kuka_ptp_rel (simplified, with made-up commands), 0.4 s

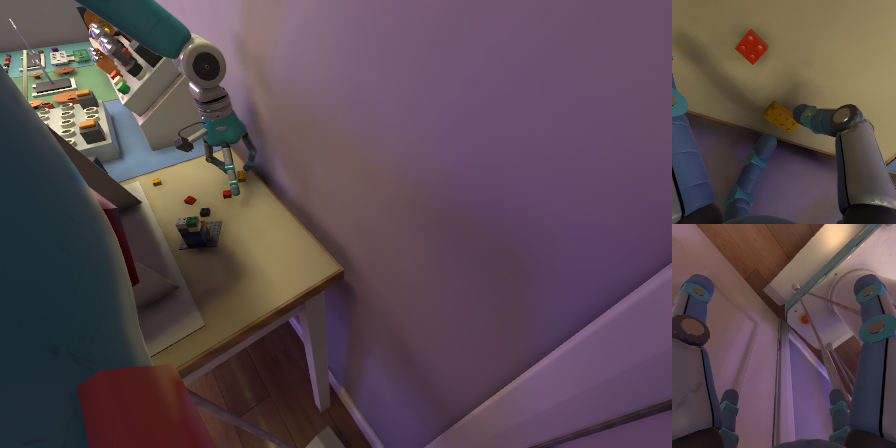R joints 11 39 -86 97 -164 60 172, 122 -222 671, -1 0 -100, 0 100 0, 126, tips 0 -73 123, 72 0 123, 0 72 123, -72 0 123. L joints 31 80 -76 78 91 -39 -24, 336 595 832, 6 2 -100, -87 49 -5, 24, tips 0 19 123, 96 0 109, 0 -18 123, -96 0 109. Torso joints 592. Base. Head 47 45. Camera 131 59 1189, 48 52 -71, 73 -68 0

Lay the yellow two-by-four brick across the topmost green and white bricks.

L: PTP_REL {A1 -0.45, A2 -2.54, A3 0.06, A4 -2.99, A5 -0.01, A6 0.52, A7 -0.93}
L: GRIP(14.4)
L: SET_thumb({thumb_x 0.0, thumb_y -5.2, thumb_z -0.1})
L: SET_middle({middle_x 0.0, middle_y 5.3, middle_z -0.1})
